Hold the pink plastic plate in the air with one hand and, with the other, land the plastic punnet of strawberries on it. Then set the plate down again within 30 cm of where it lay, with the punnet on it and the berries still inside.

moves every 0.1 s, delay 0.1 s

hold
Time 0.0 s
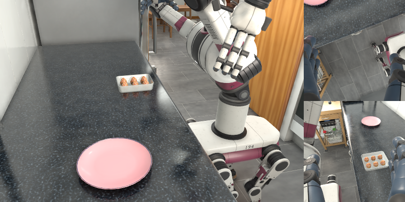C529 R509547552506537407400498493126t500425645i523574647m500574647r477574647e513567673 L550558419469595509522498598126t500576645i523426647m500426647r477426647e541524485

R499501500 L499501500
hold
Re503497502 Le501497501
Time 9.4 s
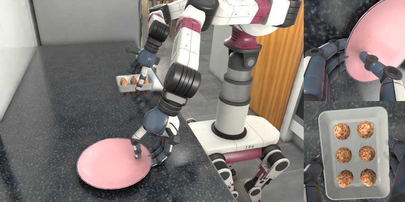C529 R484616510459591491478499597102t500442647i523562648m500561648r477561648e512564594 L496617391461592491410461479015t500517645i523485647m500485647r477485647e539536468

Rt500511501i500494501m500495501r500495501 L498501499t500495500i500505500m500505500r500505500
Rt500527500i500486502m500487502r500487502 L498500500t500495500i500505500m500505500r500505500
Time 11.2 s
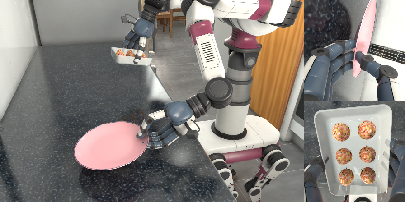C529 R482584504461591485464499593101t500443646i523561647m500561647r477561647e510547591 L496605398413545481456411491000t500509644i523495645m500494645r477494645e539529470

R492491486499489500500 L496488548499508507500e495490525
R492494486499489501500 L496493551500510503500
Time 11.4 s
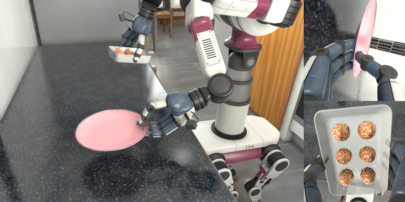C529 R480582501462591482457500590101t500443646i523561647m500561647r477561647e511546589 L495601408409539484462408494000t500509644i523494645m500494645r477494645e538526474

R492497487500488501500 L497498553501512501500e499486517
R492499486500488500500 L496499553501512500500e501482515
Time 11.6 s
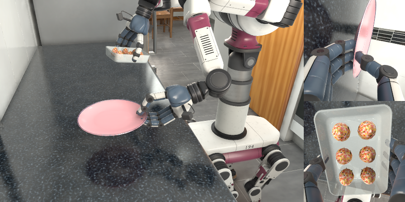C529 R478581498464591479449499586101t500443646i523561647m500561647r477561647e511545587 L495600419408538490463407497000t500509644i523494645m500494645r477494645e537524480

R493499486499489500500 L496499553500511500500e503480512
R493499487499489501500 L496499554500512500500e505477508
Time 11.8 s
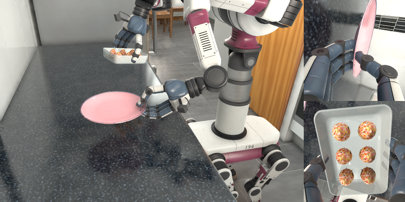C529 R477581494466591476442500581101t500443646i523561647m500561647r477561647e512544585 L494600430407537498463407500000t500509644i523494645m500494645r477494645e537520483

R493499486499489501500 L496498554501512500500e506477506
R493499486500489500500 L496499554501512499500e507478505
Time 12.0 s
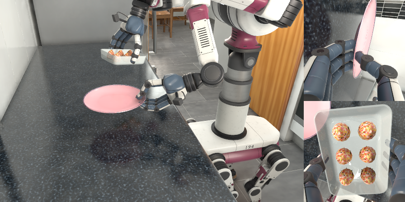C529 R475581492468591473435500576101t500443646i523561647m500561647r477561647e513544584 L493599441407537505463407503000t500509644i523494645m500494645r477494645e538515485

R493499487500490500500 L496499554500512499500e506482508
R494499489499491500500 L496499553500512500500e506483506
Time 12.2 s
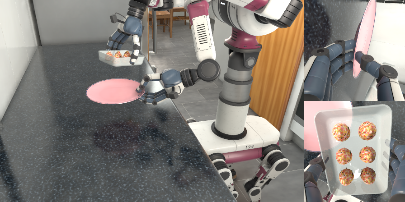C529 R473581489470591471429500571101t500443646i523561647m500561647r477561647e514543581 L492599453408538512463407505000t500509644i523494645m500494645r477494645e539511487

R495499491499492501500 L497499547501510500500e506485503
R496500492500493501500 L497499539501509500500e506486499
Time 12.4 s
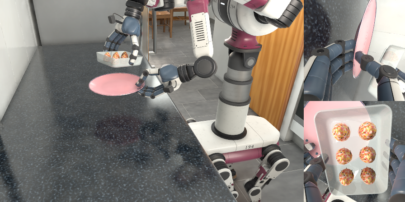C529 R472581486472591468425500566101t500443646i523561647m500561647r477561647e515543579 L491599464409537519464407509000t500509644i523494645m500494645r477494645e540507489

R497500494500495500500 L498499530501507500500e504491501
R498499496500497500500 L498499521500505500500e502495504
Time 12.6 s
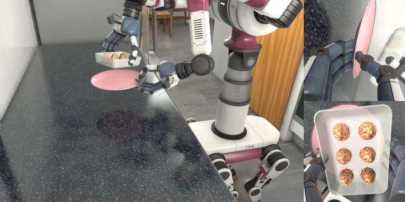C529 R471581485474591467422500562101t500443646i523561647m500561647r477561647e516543577 L491599471410537524464407510000t500509644i523494645m500494645r477494645e542504489

R499499498 L499499512e500499505
Le500499501
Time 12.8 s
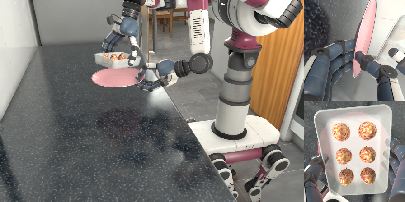C529 R471581484474591467421500561101t500443646i523561647m500561647r477561647e516542576 L491599475411538526464407511000t500509644i523494645m500494645r477494645e542503490

L500500500501501500500
hold
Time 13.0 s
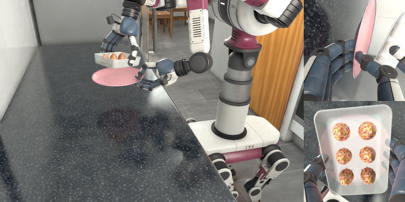C529 R471581484474591467421500561101t500443646i523561647m500561647r477561647e516542575 L491598476411538527464407511000t500509644i523494645m500494645r477494645e542503490

L500500499
hold
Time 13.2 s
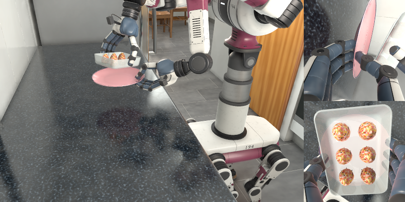C529 R471581484474591467421500561101t500443646i523561647m500561647r477561647e516542575 L490599476411538528464407511000t500509644i523494645m500494645r477494645e542503490

hold
R502502504502500498500 L504500506
R504504507504500497500 L508500513e502497500
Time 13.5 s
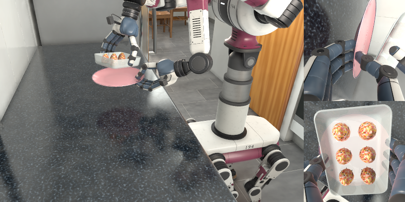C529 R471581484474591467421500561101t500443646i523561647m500561647r477561647e516542575 L491599476411537528464407511000t500509644i523494645m500494645r477494645e542503490

R506506510505500496500 L512500519500500501500e504493495
R507506511506500496500 L513500521e503495497
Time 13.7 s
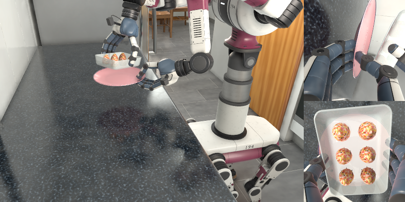C529 R472582485476592469421500561101t500443646i523561647m500561647r477561647e516542575 L492599478411537527464407511000t500509644i523494645m500494645r477494645e542502490

R507507511507500495500 L511500518501500501500
R507507511507500495500 L508499514
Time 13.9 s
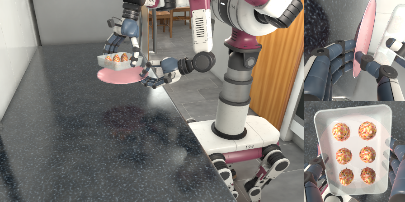C529 R473584488479594473421500561101t500443646i523561647m500561647r477561647e516542576 L495599482411537527465407511000t500509644i523494645m500494645r477494645e543501489

R506508509506499496500 L505500507
R505509507504499497500
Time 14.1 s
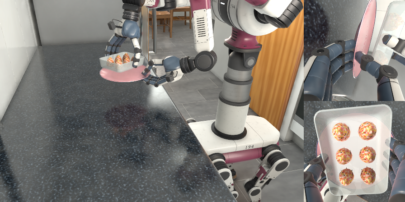C529 R475585490483596478421500561101t500443646i523561647m500561647r477561647e517542575 L497599485411536527465407510000t500509644i523494645m500494645r477494645e543501490

R503509504503500498500 L500501500501500503500
R501508502t500531498i500481502r500485501 L500501500502500507500
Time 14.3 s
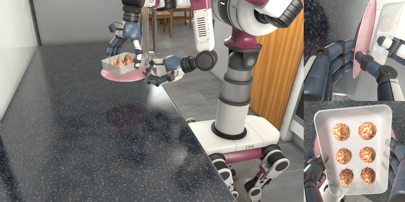C529 R476587492485597481420500560101t500443646i523561647m500561647r477561647e517543575 L497599486411536527465407510000t500509644i523494645m500494645r477494645e543501490

R501505500 L500501500503500511500
L500501500504500513500
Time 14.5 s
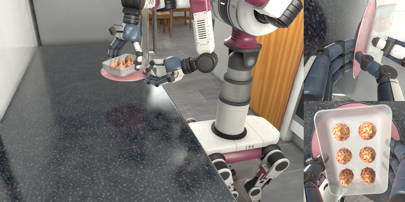C529 R476589492486597482420499561101t500443646i523561647m500561647r477561647e517543575 L497599486409532528469405509000t500509644i523494645m500494645r477494645e542503488

R500499500 L501502500505500514500t500475484i500509496e493528476
L501502500505500514500e497527468
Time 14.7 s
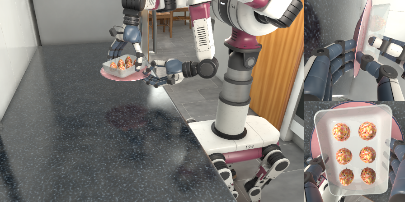C529 R476590492486597482420499560101t500443646i523562647m500561647r477561647e517544575 L497599486407523528478403507000t500509644i523494645m500494645r477494645e541508485

L501502499503500511500e500521471
R500500500t500523501i500485502m500487502r500488502 L501501499502500508500
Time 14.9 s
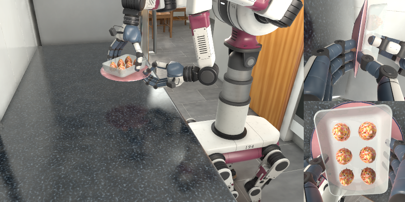C529 R476590492485597482420499560101t500443646i523562647m500561647r477561647e517543575 L497599486405513529488401503000t500509644i523494645m500494645r477495645e540514478

Rt500508501i500495501m500496501r500496501 Le501507489
Rt500499500i500501500m500501500r500501500 Lt500474483m500509496r500508497
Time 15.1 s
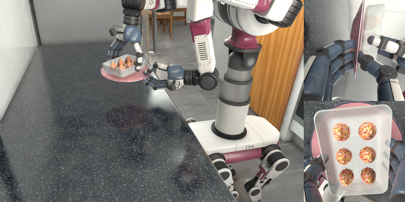C529 R476590492485597482420499560101t500443646i523562647m500561647r477561647e517543575 L497599486405507529493400502000t500510644i523494645m500494645r477495644e540517474

Rt500498500i500502500m500502500r500502500
Rt500497500i500503500m500503500r500503500
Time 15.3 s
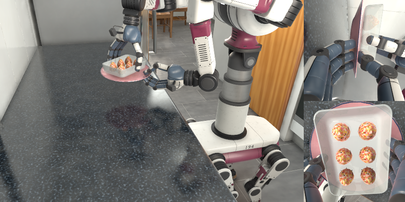C529 R476590492485597482420499560103t500441646i523562647m500562647r477562647e517544575 L497599486404506529494400501000t500510644i523494645m500494645r477495644e540517473

Rt500497500i500504500m500504500r500504500
Rt500491500i500505500m500505500r500505500
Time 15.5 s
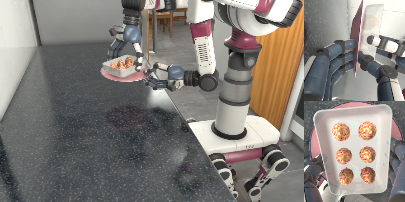C529 R476590492485597482420499560106t500439645i523564647m500564647r477563647e517544575 L497599486404506529494400501000t500510644i523494644m500494644r477494645e540517473

Ri500503500r500503500
Ri500500499m500501500
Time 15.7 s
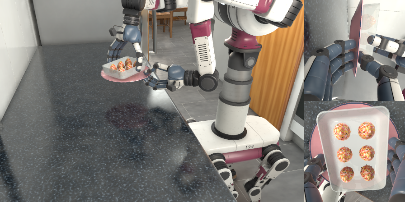C529 R476590492485597482420499560112t500437646i523567647m500567647r477566647e517544575 L497599486405506529494400502000t500510644i523494644m500494644r477494645e540517473

Ri500499500
hold
